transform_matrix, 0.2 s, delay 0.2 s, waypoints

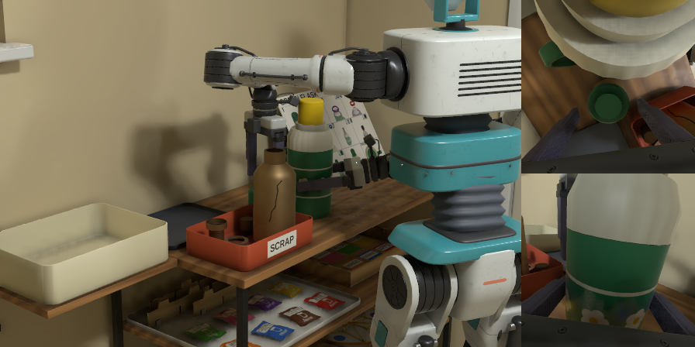R 470 174 93, 44 88 -18, 89 -45 0, 123. L 467 286 117, 0 0 -100, -98 -19 0, 107. Base. Camera -1477 1136 725, 88 -38 -27, -40 -92 0
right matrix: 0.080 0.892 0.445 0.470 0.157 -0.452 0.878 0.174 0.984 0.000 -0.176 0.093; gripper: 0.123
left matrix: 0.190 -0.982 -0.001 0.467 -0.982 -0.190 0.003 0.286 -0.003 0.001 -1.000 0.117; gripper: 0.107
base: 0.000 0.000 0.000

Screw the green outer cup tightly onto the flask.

right matrix: 0.080 0.890 0.448 0.470 0.162 -0.455 0.875 0.174 0.984 0.003 -0.181 0.094; gripper: 0.113
left matrix: 0.190 -0.982 -0.001 0.466 -0.982 -0.190 0.003 0.285 -0.003 0.000 -1.000 0.084
